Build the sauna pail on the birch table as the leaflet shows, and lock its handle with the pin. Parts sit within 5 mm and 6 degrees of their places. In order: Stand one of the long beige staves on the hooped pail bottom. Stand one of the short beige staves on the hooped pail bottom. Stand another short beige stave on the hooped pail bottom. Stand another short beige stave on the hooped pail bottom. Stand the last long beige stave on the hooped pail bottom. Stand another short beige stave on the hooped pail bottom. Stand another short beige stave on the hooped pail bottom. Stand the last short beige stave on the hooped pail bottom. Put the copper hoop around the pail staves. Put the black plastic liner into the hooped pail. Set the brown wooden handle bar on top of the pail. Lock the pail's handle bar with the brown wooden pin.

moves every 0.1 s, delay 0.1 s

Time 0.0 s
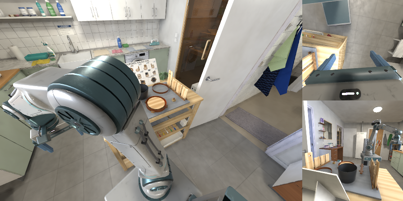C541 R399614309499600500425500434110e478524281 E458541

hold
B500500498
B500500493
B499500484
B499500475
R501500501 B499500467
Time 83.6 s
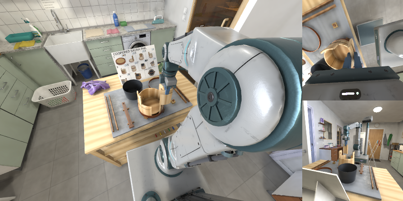C551 R517607349500600501519501402008e524519266 E482551

R480542487499486500500
R484541493500489500500
R488533500500493500500
R492523506
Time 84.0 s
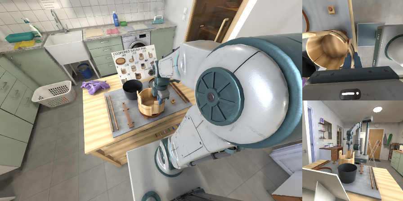C551 R509624345501600500538500407008e523518273 E482551

R496512506
hold
hold
hold
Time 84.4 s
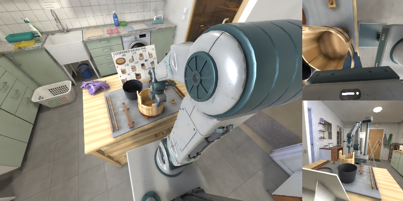C551 R507629347501600500539500408008e522518276 E482551

hold
R498502505500499500500
R496504508
R496508508
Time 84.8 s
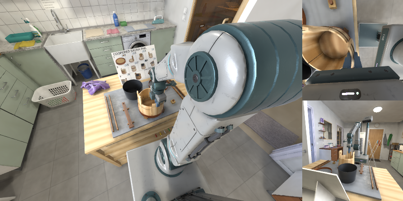C551 R506630348501600500539500408008e521518279 E482551

R498510505
R499511502501500501500
R500513501
R501514500500500500500
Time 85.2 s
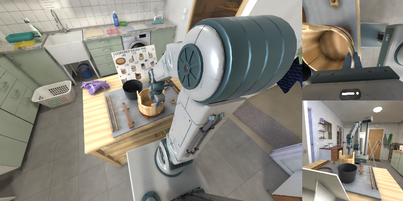C551 R506634350500600501539501408008e520518283 E482551

R500514500
R500513500
R500512499
R500507499
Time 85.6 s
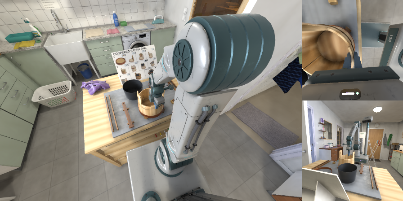C551 R506640350500600501539500408008e519519288 E482551

R500502500
hold
R500501500
R500501500500500500527
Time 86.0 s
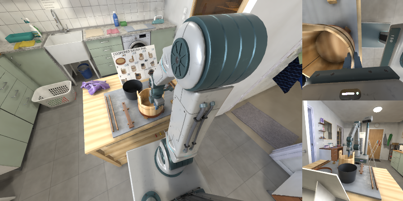C551 R506641349500600501539501408008e519519288 E482551

hold
hold
hold
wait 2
R500485503500501500495
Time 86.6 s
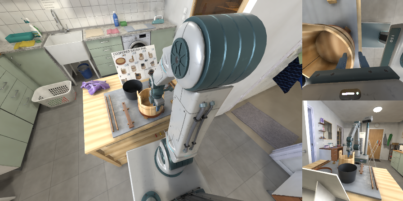C551 R506641349500600501539501408035e519519289 E482551

R500470508500503500500
R501460519500507500500
R501459531500511500500
R501462541500514500500
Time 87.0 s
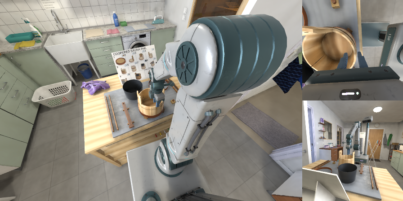C551 R506628355500600501533501406030e520518284 E482551

R500467545500515500500
R500473549500517500500
R500479553500518500500
R501489555500519500500
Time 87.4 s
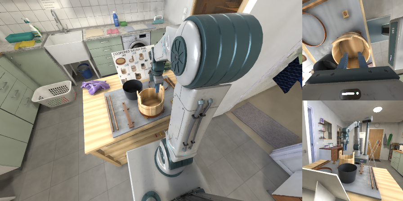C551 R507615375500600501510501401030e518520297 E482551

R501500555500519500500
R500518550500517500500
R500533543501514500500
R500544534501511500500
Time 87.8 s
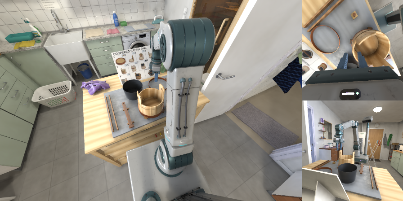C551 R507618396501600500484500401030e514528317 E482551

R500549528501509501500
R500552523501508501500
R500553521501507500500e490524534
R500552518501506500500
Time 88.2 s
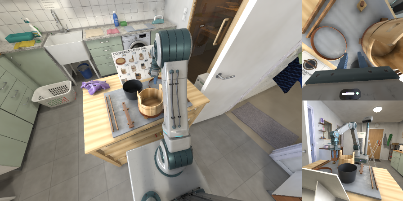C551 R507641409500600500470500405030e511538333 E482551

R499549516501505500500
R500539511501504500500
R500528507500503500500
R500514503
